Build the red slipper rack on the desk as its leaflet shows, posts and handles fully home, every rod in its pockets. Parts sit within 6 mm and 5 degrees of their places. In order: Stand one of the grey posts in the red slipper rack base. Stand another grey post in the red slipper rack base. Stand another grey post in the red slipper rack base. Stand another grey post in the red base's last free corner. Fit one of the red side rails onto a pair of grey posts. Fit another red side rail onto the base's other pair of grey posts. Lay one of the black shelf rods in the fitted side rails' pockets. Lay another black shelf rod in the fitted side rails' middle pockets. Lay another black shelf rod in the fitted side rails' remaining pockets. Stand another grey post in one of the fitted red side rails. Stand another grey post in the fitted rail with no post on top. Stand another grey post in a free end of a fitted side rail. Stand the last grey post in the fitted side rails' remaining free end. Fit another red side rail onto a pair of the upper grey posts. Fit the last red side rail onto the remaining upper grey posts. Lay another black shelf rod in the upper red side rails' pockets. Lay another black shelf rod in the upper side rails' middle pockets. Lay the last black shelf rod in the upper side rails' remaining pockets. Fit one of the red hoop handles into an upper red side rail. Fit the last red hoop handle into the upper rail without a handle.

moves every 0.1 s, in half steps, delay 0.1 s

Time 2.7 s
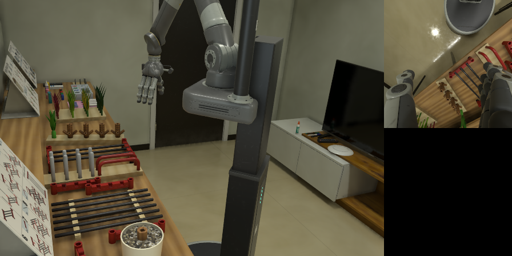C521 R458630693500600500463500407152t500408676i530590678m500590678r470590678e502484650

hold
Ri500503499r500503499
Ri500513494r500513494
Ri500520490r500520490
Ri500527483r500527483
Ri500521485r500521485
Ri500513490r500513490
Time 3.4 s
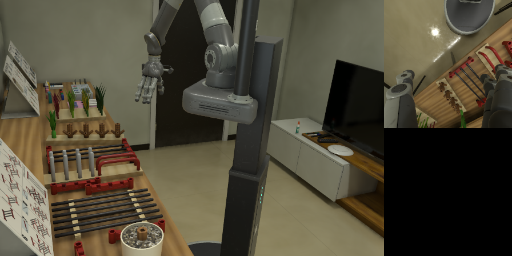C521 R458630693500600500463500407152t500407676i530615665m500590678r470615665e502484650

Ri500507494r500507494
hold
Ri500501499r500501499
B500500498
B500500492
B500500483
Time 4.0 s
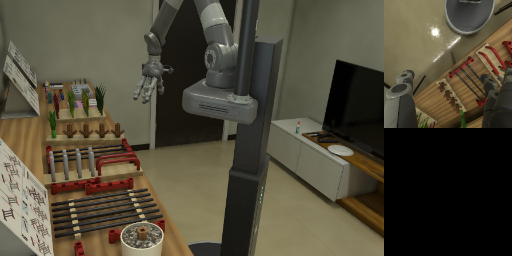C521 R458630693500600500463500407152t500407676i530625657m500590678r470625657e502484650

B500500474
R503500501 B500500466
B500500459
B500500452
B500500446
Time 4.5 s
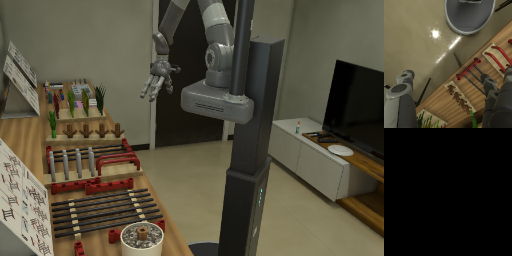C521 R469631702500600500453500412152t500407676i530625657m500590678r470625657e508484655

R501500502 B500500440
B500500434
B500500429
R502500499 B500500426
B500500423
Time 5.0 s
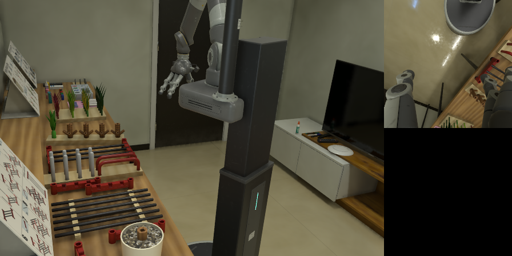C521 R496631718500600500434500425152t500407676i530625657m500590678r470625657e522484662

B500500420
B500500419
B500500419
B500500419
B499500419
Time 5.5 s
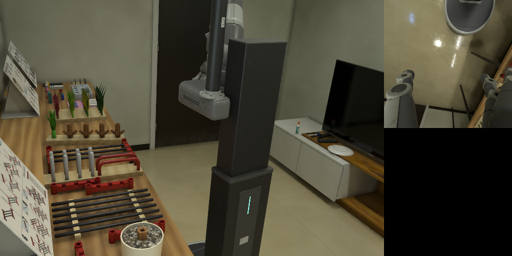C521 R535631727500600500414500449152t500407676i530625657m500590678r470625657e544484667

B499500421
B500500425
B500500429
B500500433
B500500438
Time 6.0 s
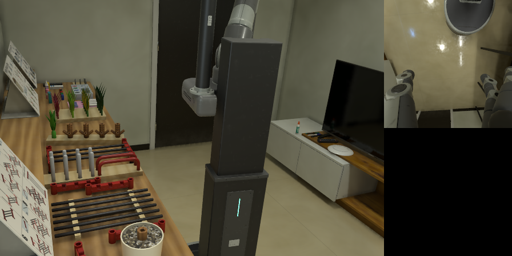C521 R574631725500600500403500476152t500407676i530625657m500590678r470625657e564484665

B500500444
B500500451
R498500501 B500500458
B500500465
B500500472
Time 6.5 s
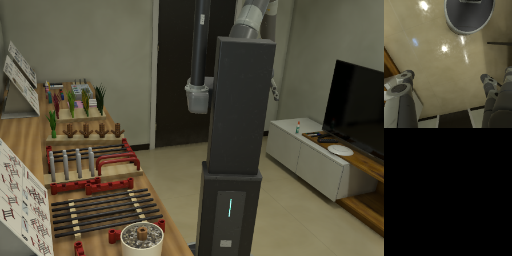C521 R600631717500600500400500496152t500407676i530625657m500590678r470625657e578484660

R498498501 B500500481
B500500489
R498500501 B501500498
B502500508
B504500519
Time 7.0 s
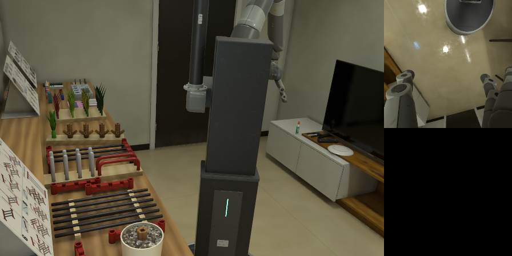C521 R607630714500600500400500503152t500407676i530625657m500590678r470625657e582484658

R498500501 B507500530
R496500501 B510500539
R497500503 B513500548
B515501556
B516501564
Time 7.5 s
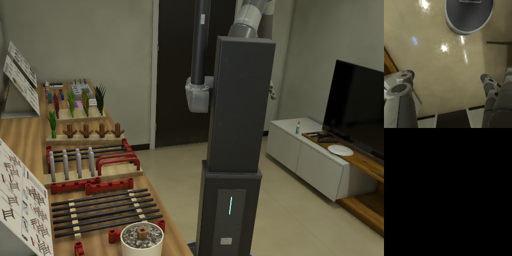C521 R592630724500600500400500491152t500407676i530625657m500590678r470625657e574484666

B517501569
R497500499 B519501573
B520501577
B520502579
B520502579
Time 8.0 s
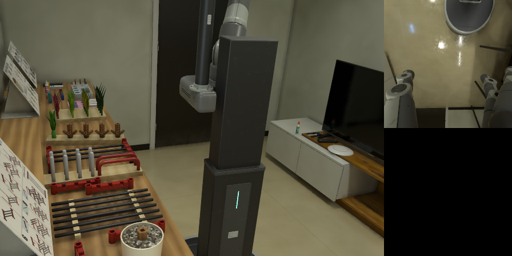C521 R555631742500600500406500465152t500407676i530625657m500590678r470625657e553484680

B520502576
B519501573
B518501570
B517501565
B515501559
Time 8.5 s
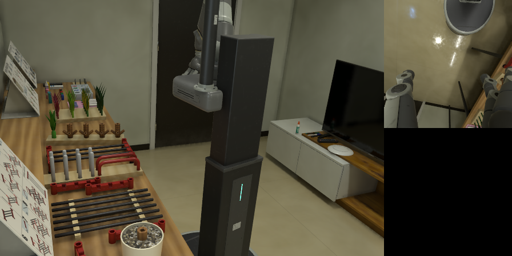C521 R512631748500600500421500439152t500407676i530625657m500590678r470625657e528484689

B513501551
B511501542
R503498501 B508501532
B505501522
R504500501 B503501512
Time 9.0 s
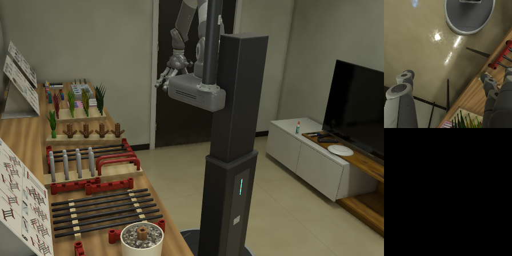C521 R485631746500600500433500426152t500407676i530625657m500590678r470625657e511484691

hold
hold
hold
hold
R488502483t500504500m500496500 B500500500
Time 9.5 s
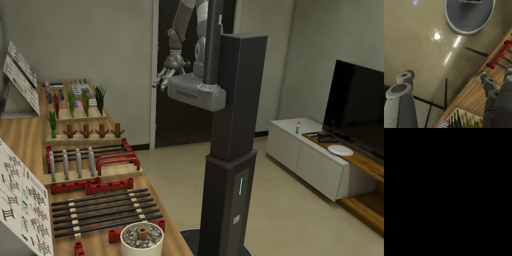C521 R482631746500600500434500424152t500407676i530625657m500590678r470625657e509484691

R476504464t500512500m500488500
R458506442503500501500m500489500
R446510423503500503500t500510499m500490499
R441512414503500503500t500508499m500490499
R438510413503500503500t500507500m500489500
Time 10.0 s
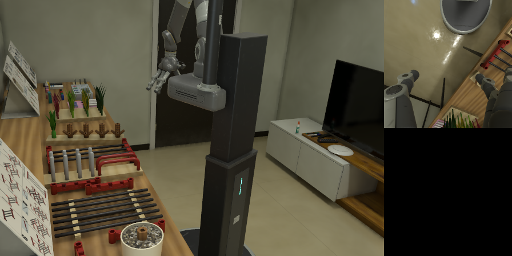C521 R474632734499600501434500425134t500420676i530625657m500577678r470625657e505481686

R436510412501500504500t500507500m500488500
R437510411501500504500t500507500m500488500
R437512411503498503500t500507500m500488500
R437512411504498505500t500508500m500488500
R437512411502500506500t500508500m500488500
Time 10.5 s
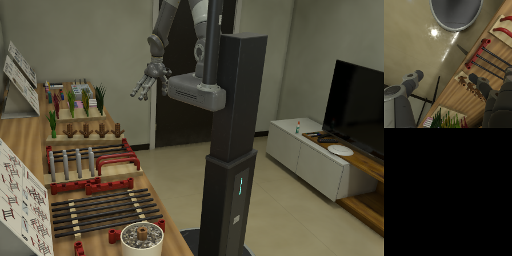C521 R457635710496600504434501425105t500430676i530625657m500558678r470625657e494479676

R438510413502500506500t500509500m500488500
R438510413t500509500m500488500
R437512411503500503500t500510499m500488500
R438512413504500505500t500510500m500488500
R440510412504498505500t500510500m500488500
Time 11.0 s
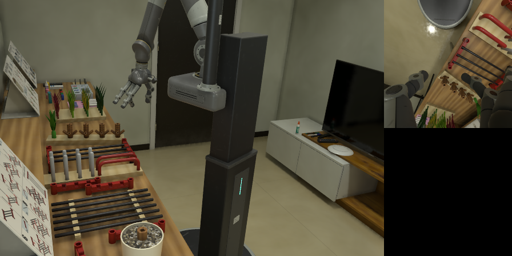C521 R439638685493599507434501425075t500442676i530625657m500540678r470625657e480479662

R441510414504498505500t500511500m500488500
R438510413502500506500t500512500m500495500
R437510411502500506500t500512500m500495500
R437512411503500503500t500512500e464520415
R437512411503500503500t500512500e467522412
